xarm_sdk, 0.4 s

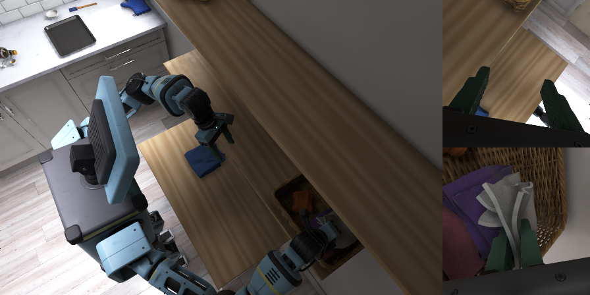R 595 -542 1254, 75 -2 -66, 66 -2 75, 11. L 418 -145 1391, 22 -44 -87, -90 -44 -1, 64. Base. Camera 158 -553 2236, 26 43 -87, 85 -53 -1
right.set_servo_cartesian([595.1, -542.3, 1254.5, 131.3, -0.1, 88.5])
right.set_gripper_position(85)
left.set_servo_cartesian([417.9, -144.7, 1390.5, -179.3, -29.5, -64.6])
left.set_gripper_position(495)
base.move(0.0, 0.0, 0.0)

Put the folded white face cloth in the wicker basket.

right.set_servo_cartesian([587.9, -534.6, 1251.9, 130.8, -0.3, 89.0])
right.set_gripper_position(41)
left.set_servo_cartesian([417.5, -144.9, 1390.7, -179.2, -29.5, -64.6])
base.move(-0.1, -0.1, 0.0)
